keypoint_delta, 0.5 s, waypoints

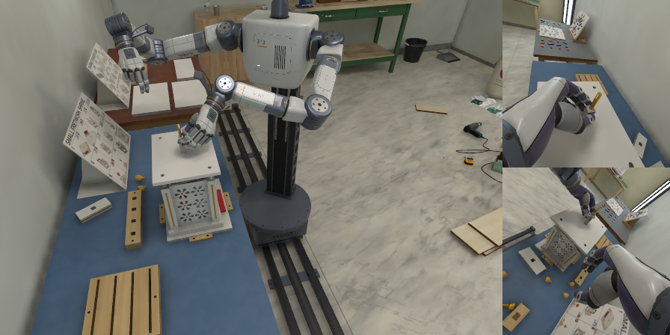R -412 507 1117, 0 100 0, 47 0 -88, 42, tips 15 18 124, 24 75 126, 6 75 125, -10 40 66, -22 40 59. L -230 574 863, -77 61 -19, -25 -1 97, 11, tips 16 -35 124, 22 -61 125, 4 -62 125, -13 -56 121, -27 -59 109. Base. Camera 895, -1 63 78, 100 1 0

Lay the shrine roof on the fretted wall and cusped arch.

R500500501502500495498500503t500500500i500500500m500500500r500500500l500500499 L499515501503500489498500510t503484494i499511496m499504498r500500500l500500500 B500500500
